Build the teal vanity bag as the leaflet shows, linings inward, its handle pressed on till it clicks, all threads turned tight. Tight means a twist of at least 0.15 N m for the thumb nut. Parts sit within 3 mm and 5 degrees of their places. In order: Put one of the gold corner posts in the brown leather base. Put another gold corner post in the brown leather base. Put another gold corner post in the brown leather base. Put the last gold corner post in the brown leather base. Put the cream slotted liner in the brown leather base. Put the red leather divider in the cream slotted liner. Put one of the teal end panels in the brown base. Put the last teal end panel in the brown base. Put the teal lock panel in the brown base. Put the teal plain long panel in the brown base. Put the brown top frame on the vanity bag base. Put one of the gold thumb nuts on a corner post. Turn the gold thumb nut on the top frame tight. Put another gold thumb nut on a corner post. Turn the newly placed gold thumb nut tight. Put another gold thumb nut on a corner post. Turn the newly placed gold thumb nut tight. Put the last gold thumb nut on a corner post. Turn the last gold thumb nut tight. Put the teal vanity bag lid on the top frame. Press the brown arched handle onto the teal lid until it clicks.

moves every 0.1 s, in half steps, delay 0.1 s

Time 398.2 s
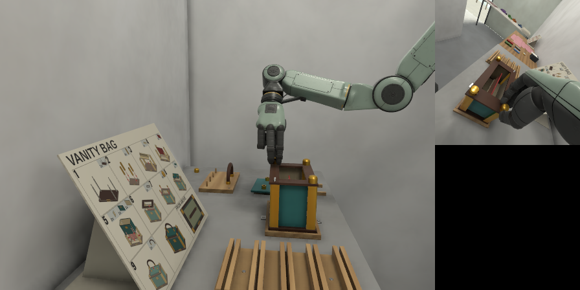C510 R541555491500600500475500403016t519535649i531570650m509570650r487549580e623509490

Rt502514497i499493498m499497498r500500496
R500500500500502500500t501512497m499496498
R500500500500532500500i499492497m500495498r500500497
R500500500500568500500r500500497
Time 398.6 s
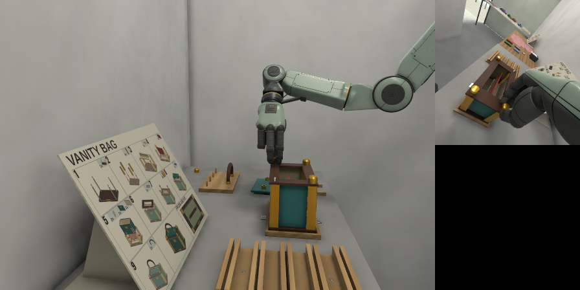C510 R541555491500600500471500404013t519538648i531570650m508570649r487549576e623509490

R500500500500584500500t502512497r500500497
R500500500502584500500t502514497i498492498m500495498r500501497
R500500500502580500500t503515495i497491497m500494497r500501497
R500500500500574502500t503516495r500501497
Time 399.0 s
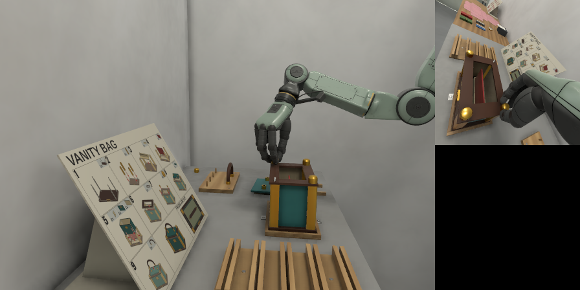C510 R541555491501600500417501445012t518538649i531569650m508570649r487550571e640519482

R500500500500570502500r500501497
R500500500502568500500r500501497
R500500500502568500500
R500500500502566500500
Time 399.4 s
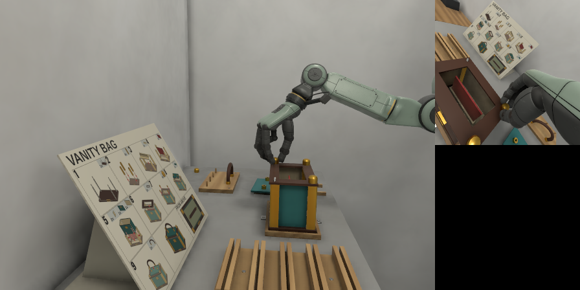C510 R541555491501600500401501488012t518538648i531569650m508570649r487551568e648522477

R500500500500564500500
R500500500500564500500
R500500500502564500500
R500500500502564500500
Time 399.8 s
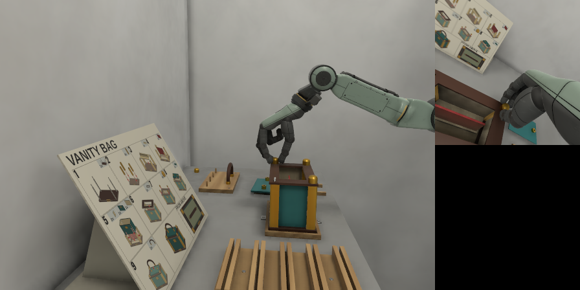C510 R541555491500600499407501538012t518538648i531569650m508570649r487551568e652523473

R500500500500566500500
R500500500500568500500
R500500500500570498500
R500500500500574498500
